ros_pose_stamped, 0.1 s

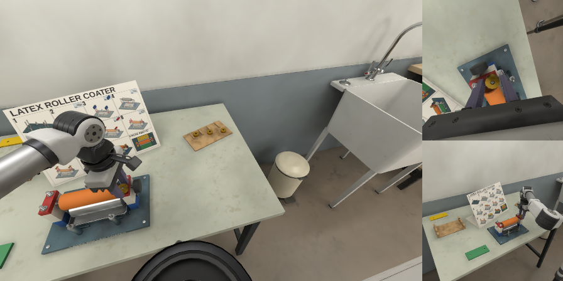R 557 165 136, -1 1 -100, -98 20 1, 35. Base. Head -15 45. Camera 248 -22 581, 68 -19 -71, -27 -96 0
pose: {position: {x: 0.5573, y: 0.1645, z: 0.1358}, orientation: {x: 0.632, y: -0.775, z: -0.008, w: 0.002}}
gripper: {position: 0.0349}
base: {forward: 0.0000, left: 0.0000, turn_left: 0.000}
head: {pan: -0.268, tilt: 0.788}

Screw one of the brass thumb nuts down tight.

pose: {position: {x: 0.5574, y: 0.1645, z: 0.1358}, orientation: {x: 0.811, y: -0.585, z: -0.009, w: 0.000}}
gripper: {position: 0.0179}
base: {forward: -0.0001, left: 0.0000, turn_left: 0.000}
